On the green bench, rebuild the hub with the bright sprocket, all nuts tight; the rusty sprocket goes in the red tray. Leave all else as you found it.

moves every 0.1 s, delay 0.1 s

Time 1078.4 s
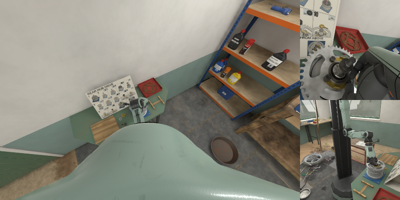C558 R484712361498600492534508594002t522540629i525570630m508553589r487548580e501664253 E497558

R500500500500508500500i500495500
R500500500500514500500t500498500i500495500
R500500499499522500500t500502500i500499499
R500500498499530500500t501506498i501497497m500500498r500500498
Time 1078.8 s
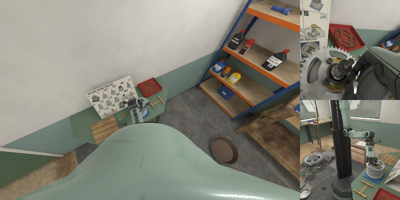C558 R484712361496600493553509584002t522539629i525567631m508553589r487548580e499663255 E497558

R499500498500535500500t501509496i501494495m500500496r500500496
R499500498500538500500t501509496i501493496
R499500499500539500500t501510496i502491496m500500496r500500496
R498500500499540500500m500500496r500500497
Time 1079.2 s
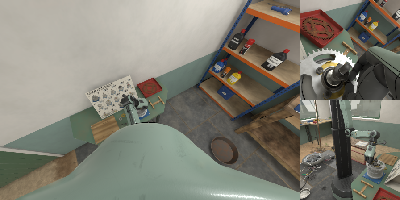C558 R484712360492600497590509543001t523540629i525567630m508553585r487548575e494661265 E497558

R498500500499541500500m500500496r500500497
R498500500499528500500m500500496r500501497
R499500501
R500500501499501500500m500500496r500501497
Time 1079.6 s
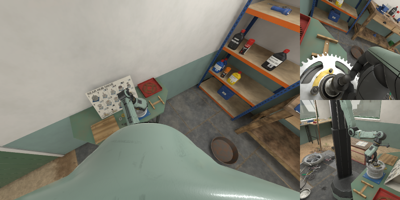C558 R484711359491600500600509503001t523540629i525567631m508553580r487549571e490658274 E497558

hold
R500500501500500500500t501508496i501493496r500501498
R500499501t500503498i500497498m500500501r500500501
R500498501500499500500t500499500i500501500m500500502
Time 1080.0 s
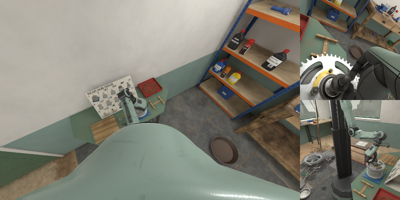C558 R484711359492600500600508503001t523540629i525567631m508553577r487550569e490658275 E497558

R501497502500486500500
R501497502500469500500t500499500
R501498500500461500500t500497500i499504500m500500503r500499503
R501499500500460500500i499505500m500499506r500499506
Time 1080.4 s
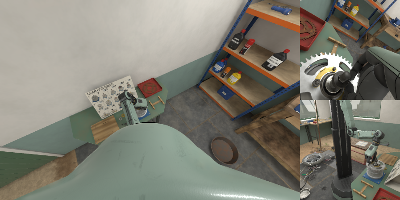C558 R484710360492600496591508540003t522539629i525569631m508553580r487549571e494661267 E497558

R501501501500460500500t500499500m500500507r500499507
R501503502500462501500t500501500m500500506r500500505
R500503501501465501500m500500504r500500503
R500503501501467500500m500500503
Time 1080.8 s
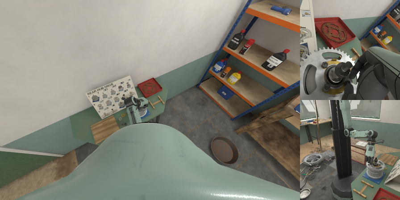C558 R484711360495600492555509583005t522538629i524573631m508552588r487548578e499663256 E497558

R500502500501473500500r500500501
R500501500501486501500
hold
hold
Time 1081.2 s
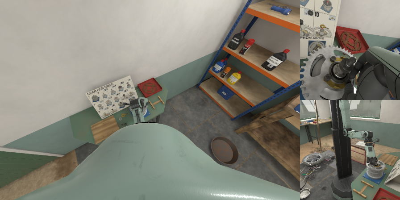C558 R484712361497600492532509594005t522539629i524573631m508552589r487548579e501664253 E497558

R500500500500501500500t500501500i500498500
R500500499500502500500t500505500i501494500
R500500499500502500500
R500500500500503500500t500501500i501494500
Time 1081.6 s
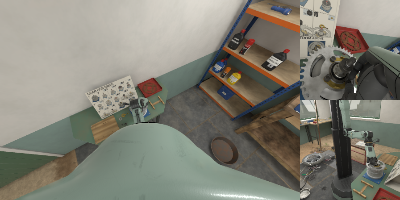C558 R484712361497600492534509594000t522541629i525569631m508552589r487548579e501664253 E497558

R500500500500507500500t500500499i500498499
R500500500500513500500t500504497i500495497m500500498r500500498
R500500499500523500500t501508496i501493495m500500496r500500496
R500500498500530500500t501510495i501492495
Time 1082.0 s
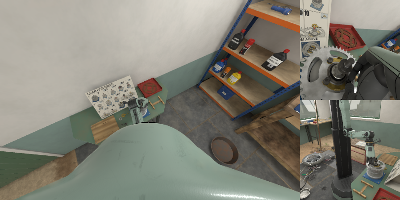C558 R484712360495600493553508584000t522541629i524568631m508552587r487549577e499663255 E497558

R500500498499534500500t502511495i502491495m500500496r500500496
R499500498499538500500m500500496r500500497
R499500498499540499500m500500496r500500497
R499500499500541499500m500500496r500501497
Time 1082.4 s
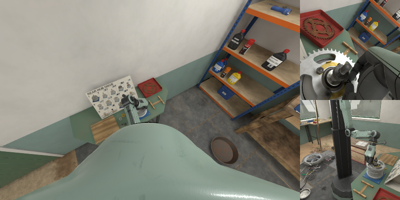C558 R484712360492600497590509542000t522541629i525568631m508552582r487549573e494661265 E497558

R498500499500540500500
R499500500499527500500m500500496r500501497
R500500501499511500500
Rt501510495m500501497r500501497
